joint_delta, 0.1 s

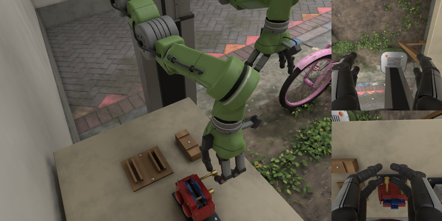R joints -6 37 17 49 130 129 135, 644 -154 77, 1 -6 -100, 100 7 0, 16, tips 18 -16 146, 18 15 146, -18 16 146, -18 -16 146. L joints -11 -33 90 56 120 147 -139, 441 130 127, 0 0 -100, 0 -100 0, 126, tips 18 74 147, 18 -74 147, -18 -74 147, -18 74 147. Torso joints 773. Base. Camera 953 -360 613, -71 21 -67, 38 92 -11

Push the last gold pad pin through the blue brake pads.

R500499501501504503499503t500499500i500502500m500501500r500499500 B500500500
